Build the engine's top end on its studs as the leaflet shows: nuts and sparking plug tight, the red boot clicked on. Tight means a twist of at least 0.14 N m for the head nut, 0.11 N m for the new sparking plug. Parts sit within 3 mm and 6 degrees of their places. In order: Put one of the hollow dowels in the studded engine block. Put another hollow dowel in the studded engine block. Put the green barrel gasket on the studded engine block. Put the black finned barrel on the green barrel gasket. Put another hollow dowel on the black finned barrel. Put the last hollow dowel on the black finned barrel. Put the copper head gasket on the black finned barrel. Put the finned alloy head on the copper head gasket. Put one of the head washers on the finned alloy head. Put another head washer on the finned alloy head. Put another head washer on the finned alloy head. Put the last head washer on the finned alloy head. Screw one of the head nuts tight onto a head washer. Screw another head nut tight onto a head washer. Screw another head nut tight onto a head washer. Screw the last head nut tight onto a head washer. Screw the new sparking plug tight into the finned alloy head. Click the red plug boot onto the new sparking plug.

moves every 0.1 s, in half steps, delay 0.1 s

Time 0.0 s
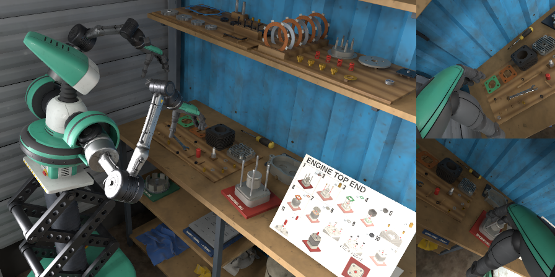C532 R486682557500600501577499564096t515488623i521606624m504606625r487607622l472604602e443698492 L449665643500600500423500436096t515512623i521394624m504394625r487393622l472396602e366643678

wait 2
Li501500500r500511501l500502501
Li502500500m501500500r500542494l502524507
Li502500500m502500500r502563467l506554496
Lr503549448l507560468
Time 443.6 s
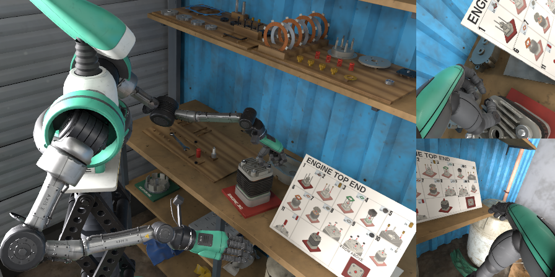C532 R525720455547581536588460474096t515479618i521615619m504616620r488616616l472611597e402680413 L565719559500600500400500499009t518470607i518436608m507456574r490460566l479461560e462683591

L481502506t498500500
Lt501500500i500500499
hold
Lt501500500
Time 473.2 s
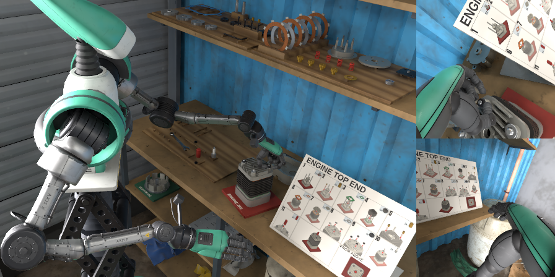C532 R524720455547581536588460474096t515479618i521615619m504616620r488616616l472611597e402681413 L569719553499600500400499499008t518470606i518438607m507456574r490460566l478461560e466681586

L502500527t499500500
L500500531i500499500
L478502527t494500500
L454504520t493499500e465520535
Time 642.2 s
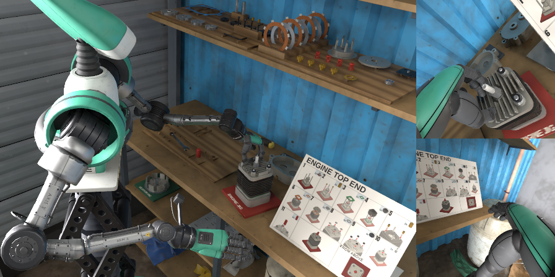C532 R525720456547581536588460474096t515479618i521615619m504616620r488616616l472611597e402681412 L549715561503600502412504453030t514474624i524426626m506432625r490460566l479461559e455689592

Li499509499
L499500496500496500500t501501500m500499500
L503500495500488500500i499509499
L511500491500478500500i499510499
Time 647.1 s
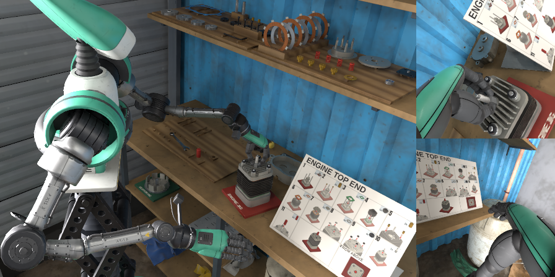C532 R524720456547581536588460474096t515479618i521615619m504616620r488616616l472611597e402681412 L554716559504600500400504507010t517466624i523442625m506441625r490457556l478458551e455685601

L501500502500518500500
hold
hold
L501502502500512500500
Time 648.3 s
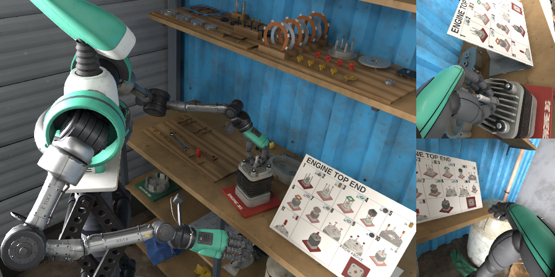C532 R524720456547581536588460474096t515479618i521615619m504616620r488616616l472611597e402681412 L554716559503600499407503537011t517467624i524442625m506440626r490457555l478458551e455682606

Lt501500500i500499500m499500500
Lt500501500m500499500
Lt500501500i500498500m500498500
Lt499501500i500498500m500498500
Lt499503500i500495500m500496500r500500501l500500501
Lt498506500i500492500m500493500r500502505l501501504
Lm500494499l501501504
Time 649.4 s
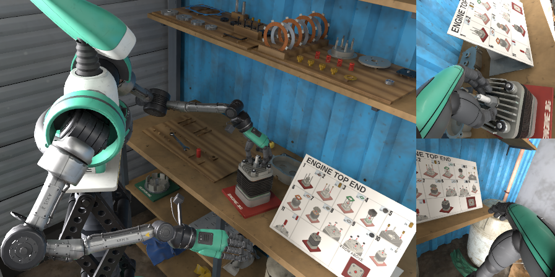C532 R524720456547581536588460474096t515479618i521615619m504616620r488616616l472611597e402681412 L554716559503600499407503537029t516475624i524431626m506430625r491459562l478460556e455682606

hold
Lr499500501
hold
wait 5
L500500500500486500500
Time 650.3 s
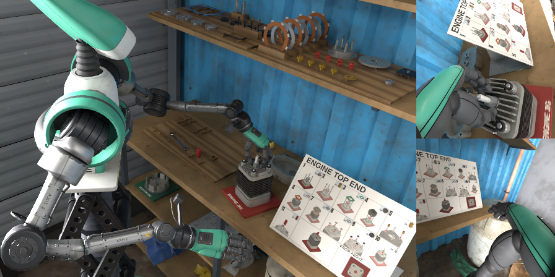C532 R524720456547581536588460474096t515479618i521615619m504616620r488616616l472611597e402681412 L554716559503600498407503537030t515476624i524431626m506430625r490460566l479461559e455682606

L500500500502468499500
L499500498502448499500
L497500497500434500500
L499498498500426500500
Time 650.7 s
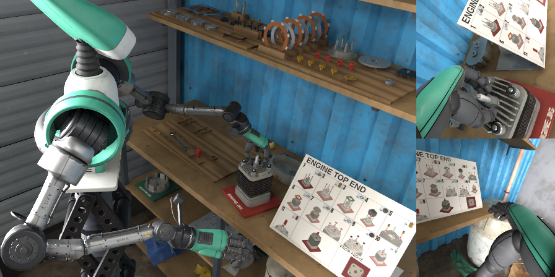C532 R524720456547581536588460474096t515479618i521615619m504616620r488616616l472611597e402681412 L554716559503600500401503510030t515476624i524431626m506430625r490460566l479461559e455684604

L500498497502424499500e517512452
L502498496502424499500
L502498499502424499500
L500498497502426499500
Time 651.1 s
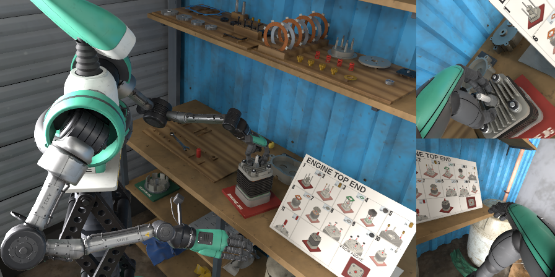C532 R524720456547581536588460474096t515479618i521615619m504616620r488616616l472611597e402681412 L554716560503600501413503451031t512476624i524431626m506430625r490460566l479461559e459687591

L502496496502428499500
L500498497503442500500
L499498498503460500500
L498500501501480502500
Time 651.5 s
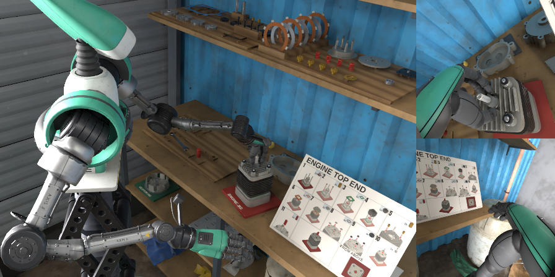C532 R524720456547581536588460474096t515479618i521615619m504616620r488616616l472611597e402681413 L554716559502600502438503422030t515476624i524431626m506430625r490460566l479461559e463686581

hold
hold
L500500500500500500500
Lt500498500i500502500m501502500
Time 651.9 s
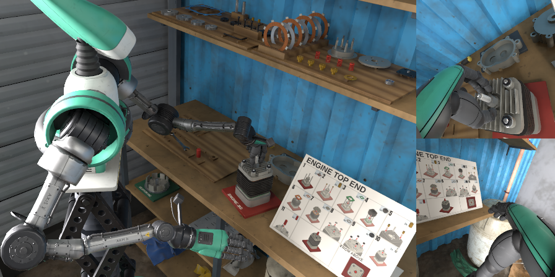C532 R524720456547581536588460474096t515479618i521615619m504616620r488616616l472611597e402681412 L554716559502600503442503418030t515476624i524431626m506430625r490460566l479461559e465685579

L502500499500502500500t500495499i499503499
L502502499502504499500t500498500i500503500
Lt500496500i500505500m500505500
hold
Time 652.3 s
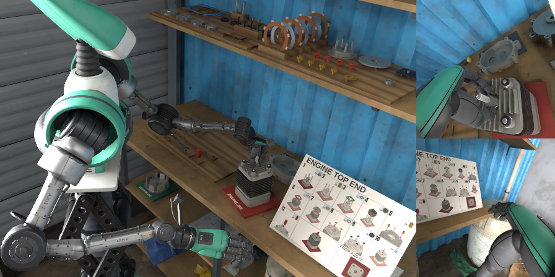C532 R524720456547581536588460474096t515479618i521615619m504616620r488616616l472611597e402681412 L554716559502600503441504419025t515473624i524434625m507432625r490460566l479461559e465685579

Lt500496500i500505500m500505500
L500500500t500496500i500505500m500505500
Lt500496500i500506500m500505500
Lt500496500i499506500m500506500
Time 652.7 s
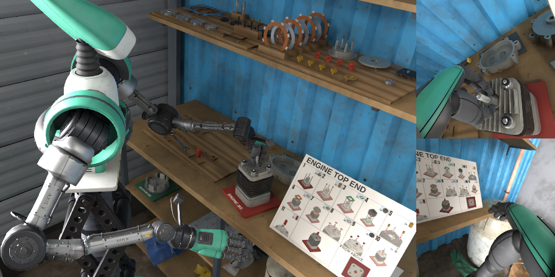C532 R524720456547581536588460474096t515479618i521615619m504616620r488616616l472611597e402681412 L554716559502600503441504419015t515469624i524439626m507438626r490460566l479461559e464685579

Lt500495500i499501500m499500500
Lt500497499i499503499m500502499
Lt501489496i499507497m500506497r500499498l500500499
Lt502482493i498512496m500511495r500500497l500500497
Lt501485495i498510497m499510496
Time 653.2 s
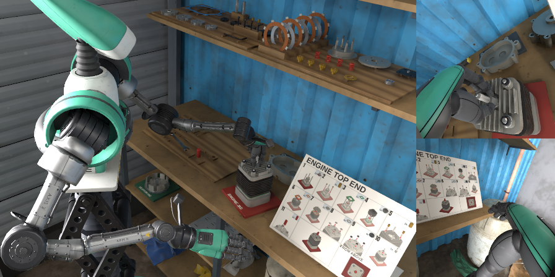C532 R524720456547581536588460474096t515479618i521615619m504616620r488616616l472611597e402681412 L554716559502600503441504419010t515466624i524443625m507440626r490460565l479461559e464685579

Li498508497r500500497l501500497
Lr500500497
Li498509497l501499498
Lt502484495r500499497l500500498
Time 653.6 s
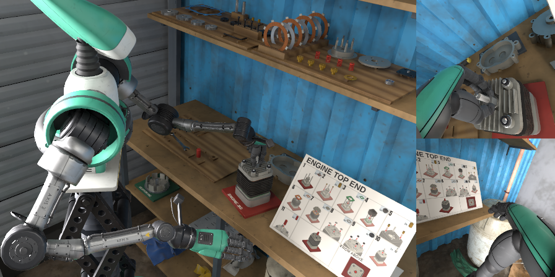C532 R524720456547581536588460474096t515479618i521615619m504616620r488616616l472611597e402681412 L554716559502600503441504419011t515467624i525442626m506440626r490460561l479461555e464685579

hold
Lt502483494i497511496r500499497l500500498
Lt502482494m500511495l500499498
L500500500500502500500r500499498
L500500500500514500500t502481494i496512496l500499499
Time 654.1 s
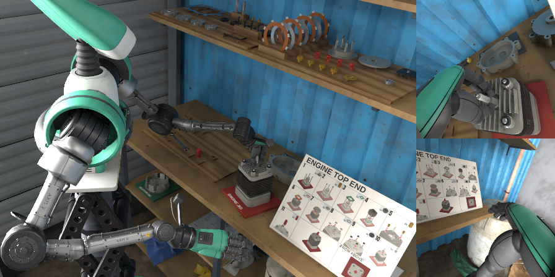C532 R524720456547581536588460474096t515479618i521615619m504616620r488616616l472611597e402681412 L554716559502600503441504419011t515467624i525442626m505440626r490459558l479460552e464685579

L498500501498528501500r500499499l500499499
L498500501498534501500t502480493m501512495r500499499l500499499e484506537
L498500501500534500500i497513495r500499499
L498500501500536500500t501481493m500512495
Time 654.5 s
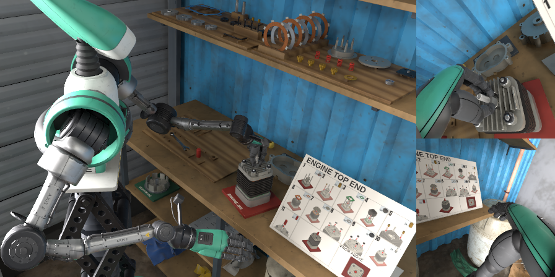C532 R524720456547581536588460474096t515479618i521615619m504616620r488616616l472611597e402681412 L554716559503600503429504430008t516465624i524443626m505440626r490458556l478459551e462686583

L500500500500534500500t501482494i498510496m499511495
L500500500500520500500t500484495m500510496r500499500
Lt499483494
Lt499480493i497512495m500511495
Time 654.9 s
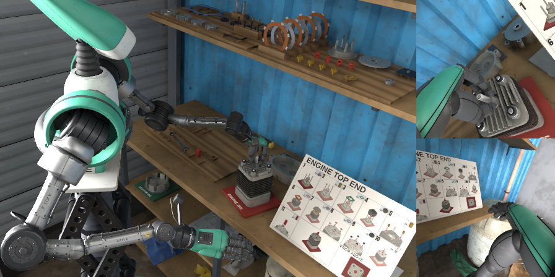C532 R524720456547581536588460474096t515479618i521615619m504616620r488616616l472611597e402681412 L554716559503600502415504447011t518467625i525442626m506440626r490457556l478458551e460687589

Lt498482494i497511496m499510495
L499500498498504501500t498483494
L498502501498514501500i497509497
L498502501500524500500t499484495
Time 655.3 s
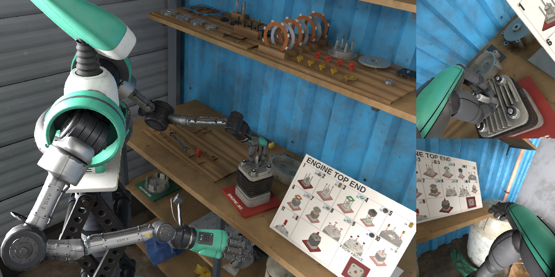C532 R524720456547581536588460474096t515479618i521615619m504616620r488616616l472611597e402681412 L554716559503600502414503449011t516467625i525443626m506439626r490457556l478458551e459687590

L498502501500530500500t499482494i497511496m500511495
L500502503500532500500t498480493i497512496m500512495
L500502503500532500500t498478492i497513495m500513494
L500502503500532500500
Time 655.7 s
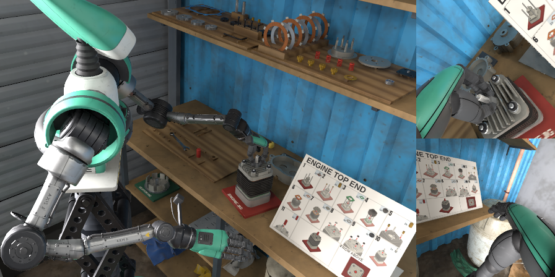C532 R524720456547581536588460474096t515479618i521615619m504616620r488616616l472611597e402681412 L554716559503600501406504466011t518467625i524442626m506440626r490457556l478458551e457687594

L500500503500532500500t497480492
L500500503500530500500t500480492m500511495
L500500503498518501500
L500500503498508501500
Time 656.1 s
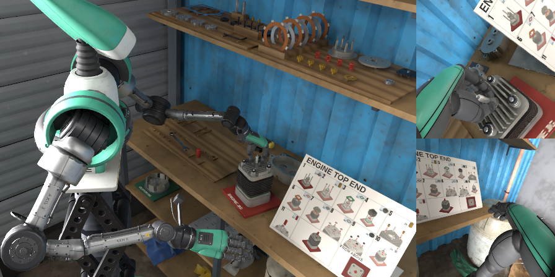C532 R524720456547581536588460474096t515479618i521615619m504616620r488616616l472611597e402681412 L554716559504600501401504487007t519465624i523444625m506441625r490457556l478458551e456686598

hold
hold
L501500502500510500500t496479492i498513495
L501502502500522500500
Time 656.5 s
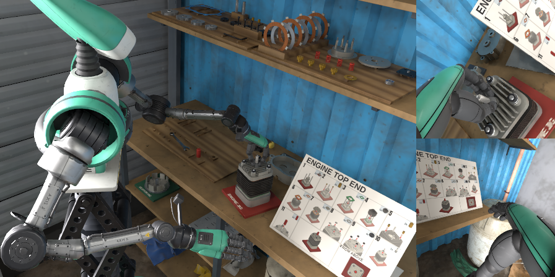C532 R524720456547581536588460474096t515479618i521615619m504616620r488616616l472611597e402681412 L554716559504600500400504491009t520465624i524443626m506441626r490457556l478458551e455686599

L500502503500528500500
L500500503500526500500e498488523
L501500502498518501500
hold
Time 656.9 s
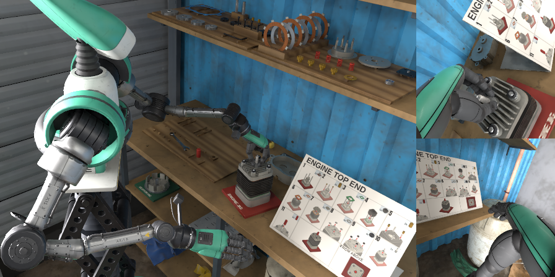C532 R524720456547581536588460474096t515479618i521615619m504616620r488616616l472611597e402681412 L554716559504600500400504508007t521465624i524443626m506442625r490457556l478458551e455684602

Lt493479492
L498502501500500500500
hold
Lt491479491
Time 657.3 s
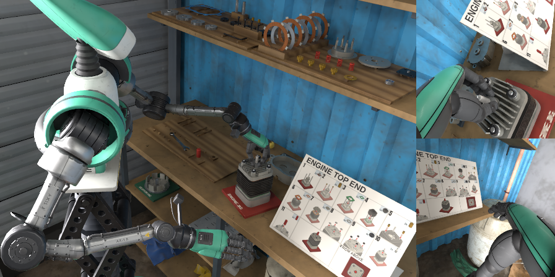C532 R524720456547581536588460474096t515479618i521615619m504616620r488616616l472611597e402681412 L554716559504600499401504510008t522466625i525443626m506442625r490457556l478458551e455684603

Lt495484495i498510497m500508497
Lt497494498i499503499m500503499
Lt500501500i500499500m500499500
Li500499500m500499500
Lt499502500i500499500m500498500
Lt498503500i499497500m500497500r500500501l500500501
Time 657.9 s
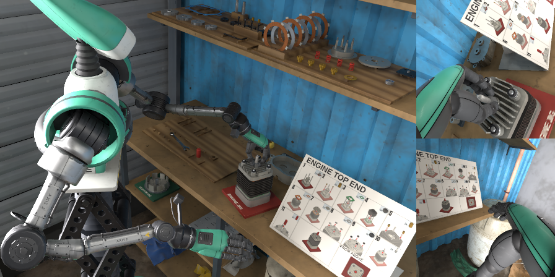C532 R524720456547581536588460474096t515479618i521615619m504616620r488616616l472611597e402681412 L554716559504600499401504511013t523468625i525440626m506440626r490457556l478458551e455684603

Lt497506500i499492499m500494499r500502503l501501503
Lt495508500i499491499m500492499r500501505l501501504
Lt495506500r499501505l501501504
Lt496503500r499501505l501501505
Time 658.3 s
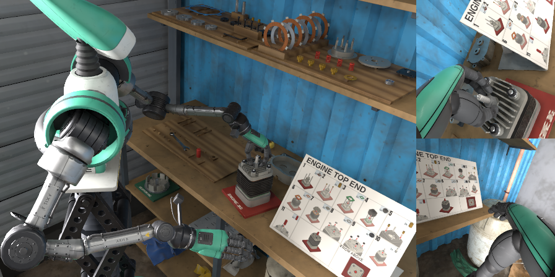C532 R524720456547581536588460474096t515479618i521615619m504616620r488616616l472611597e402681412 L554716559503600499401503511028t518475624i524432625m506432625r490458561l478460555e455684603

Lt497501500r500501504
Lr500501503l501501503
hold
hold
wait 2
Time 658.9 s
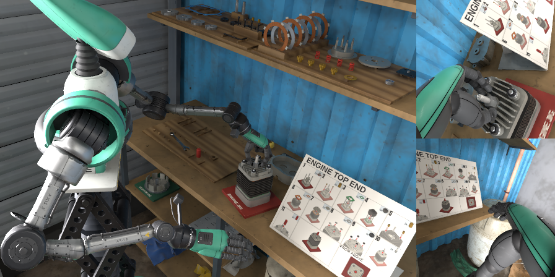C532 R524720456547581536588460474096t515479618i521615619m504616620r488616616l472611597e402681412 L554716559503600499401503511030t515476624i524431625m506431625r490460566l478461559e455684603

hold
hold
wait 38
L502500499500488500500
L500498500500474500500
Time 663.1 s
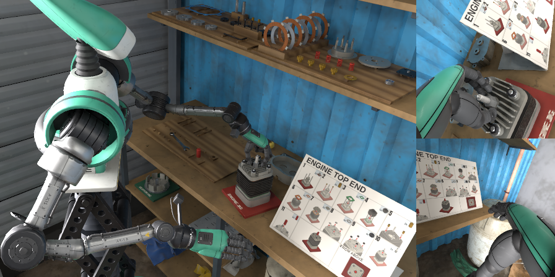C532 R524720456547581536588460474096t515479618i521615619m504616620r488616616l472611597e402681412 L554716559503600499401503510030t515476624i524431625m506431625r490460566l478461559e455684603

L502496499500458500500
L500494500500444500500
L499496498500438500500
L499498498501438502500
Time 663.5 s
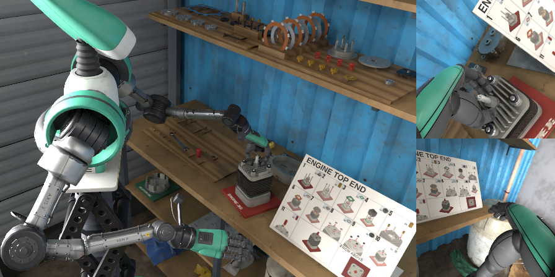C532 R524720456547581536588460474096t515479618i521615619m504616620r488616616l472611597e402681412 L554715559502600500403502477030t515476624i524431625m506431625r490460566l479461559e457686596

L502498499501450502500
L502498499503464500500
L501500502503480500500
hold
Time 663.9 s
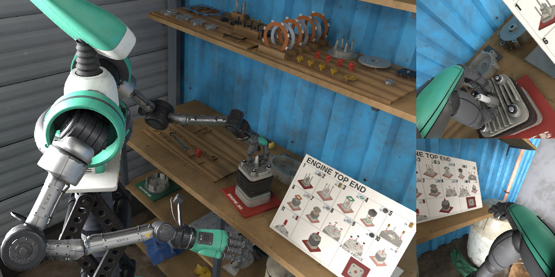C532 R524720456547581536588460474096t515479618i521615619m504616620r488616616l472611597e402681412 L554715559501600501414501449030t515476624i524431625m506431625r490460566l479461559e460687589

L500498500500500500500
L500498500
Lt500498500i500502500m500502500
L500500500500502500500t500496500m500501500
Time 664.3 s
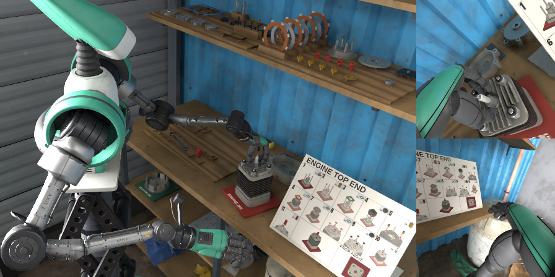C532 R524720456547581536588460474096t515479618i521615619m504616620r488616616l472611597e402681412 L554715559501600501416502446030t515476624i524431625m506431625r490460566l479461559e460687589

L500500500499504498500t500498500i500502500m500501500
Lt500496500i500505500m500504500
L498500501t500496500i500505500
Lt500496500i500505500m500504500
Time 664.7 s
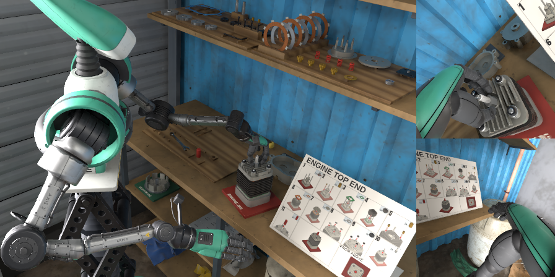C532 R524720456547581536588460474096t515479618i521615619m504616620r488616616l472611597e402681412 L554715559502600501415502448024t515473624i524434625m506433625r490460566l479461559e460687589

Lt500496500i500505500m500504500
Lt500496500i500501500m500504500
Lt500500499i499502499m501500500
Lt501491497i499506498m500503498r500500499l500500499
Lt502483495i498510497m500507497r500500497l500500497
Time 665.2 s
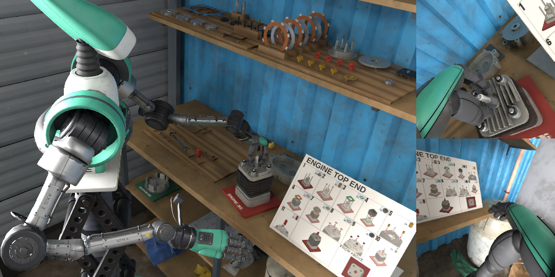C532 R524720456547581536588460474096t515479618i521615619m504616620r488616616l472611597e402681412 L554715559502600500415502448017t515469624i524438626m506437625r490460566l479461559e460687589

Lt502483495i498510497m499508497l501500497
Li498510497r500500497
Lr500500497l501499498
Ll501499498
Lr500500497l500500498
